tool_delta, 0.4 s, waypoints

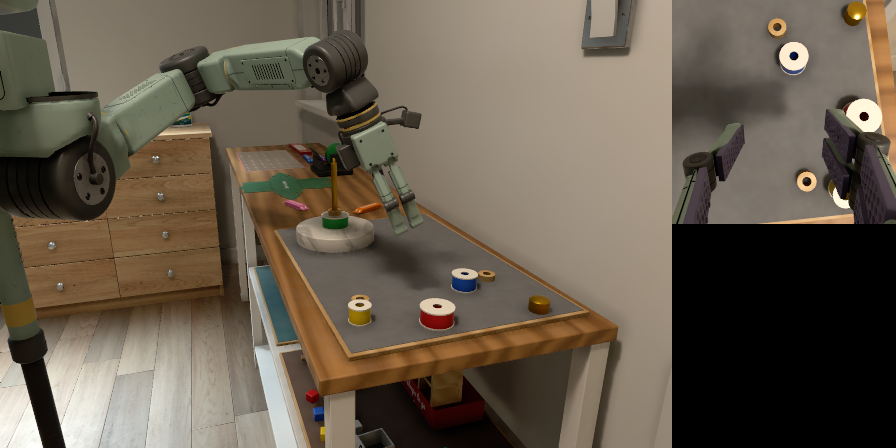R 93 226 744, 38 92 8, 19 0 -98, 66. Base. Camera 369, -1 31 95, 100 2 0

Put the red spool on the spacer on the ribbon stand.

R496611564491502520500 B500500500
